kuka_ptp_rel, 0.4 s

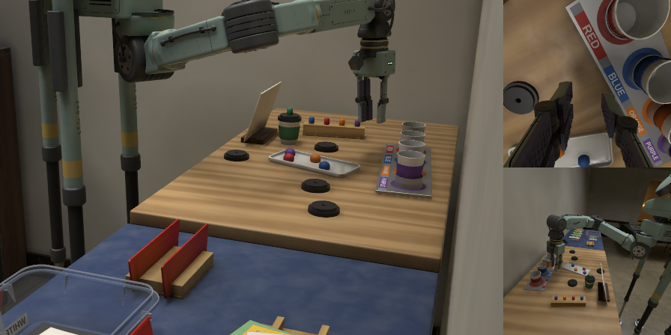R joints 34 106 -85 96 102 -93 -1, 743 131 103, 7 -3 -100, 89 -45 7, 31. Torso joints 599. Base. Camera 917 -1405 445, -28 91 -30, 95 30 3

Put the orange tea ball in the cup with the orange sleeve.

PTP_REL {A1 13.90, A2 -2.98, A3 3.76, A4 14.49, A5 1.45, A6 -0.23, A7 -14.72}
